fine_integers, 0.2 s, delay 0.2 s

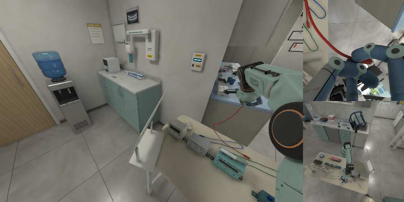R 593 -295 1192, 27 -50 -82, 39 -73 57, 13, tips 0 28 100, 8 1 128, -8 1 128. Base. Camera 63 217 1521, 85 7 -52, 8 -100 0
59324,-29483,119238,24763,6170,1992,1345,0,2782,9981,818,103,12786,-807,87,12773,0,0,0

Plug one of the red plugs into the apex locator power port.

61532,-25953,131381,22209,11970,4063,4,0,2790,9971,-257,91,12016,273,90,12056,-11,-7,0
